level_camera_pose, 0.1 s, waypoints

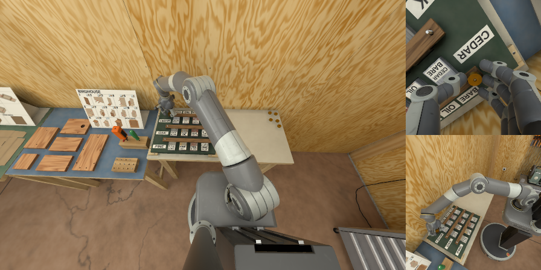R -253 810 662, -6 100 6, -71 -9 70, 28, tips 0 -24 176, 30 20 178, 0 27 178, -30 21 178. Base. Camera 880, 0 87 50, 100 0 0
R437703416494600506429491570028t500500500i500500500m500500500r500500500 B500500500

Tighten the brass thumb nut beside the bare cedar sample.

Rt500499500i500495500r500496500
